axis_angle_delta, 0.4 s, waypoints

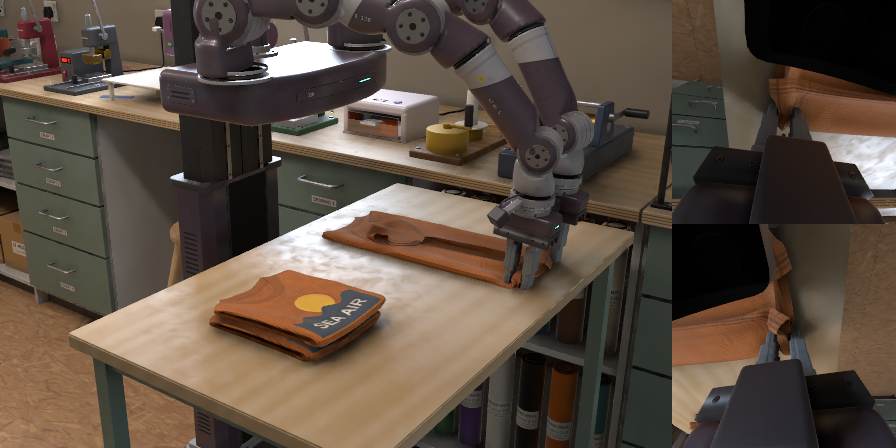R 530 -34 15, -9 0 -100, 100 -2 -9, 20. L 530 94 16, -8 0 -100, -100 2 8, 21. Base. Camera 1009 -1225 578, -54 76 -35, 82 58 -1

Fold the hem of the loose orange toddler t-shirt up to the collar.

right position: -0.5 0.0 -0.4; rotation: 0.01 0.14 0.99 0.5; gripper: 1.1
left position: -0.6 0.1 -0.3; rotation: 0.01 1.00 0.01 0.2; gripper: 1.1
base: 0.0 0.0 0.0
